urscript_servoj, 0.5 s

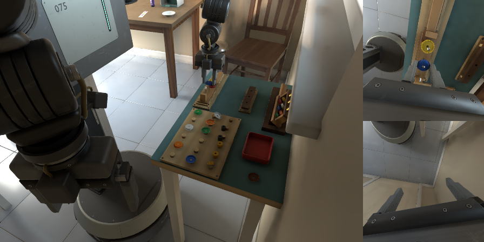R joints 132 47 -126 111 -77 24 -150, 480 -370 272, 0 0 -100, 88 47 0, 110. L joints 98 51 -119 131 -69 -11 82, 378 323 66, 0 0 -100, 100 8 0, 31. Torso joints 691. Camera 696 -455 588, -39 64 -66, 88 48 -5
servoj([2.2953, 0.8120, -2.2045, 1.9290, -1.3354, 0.4203, -2.6151]) # right
rq_move(0) # right
servoj([1.7087, 0.8820, -2.0815, 2.2938, -1.2015, -0.1952, 1.4302]) # left
rq_move(182) # left
set_torso([0.691])

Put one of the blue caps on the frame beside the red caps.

servoj([1.6713, 0.8782, -2.0861, 2.2709, -1.1838, -0.2262, 1.4089]) # left
rq_move(252) # left
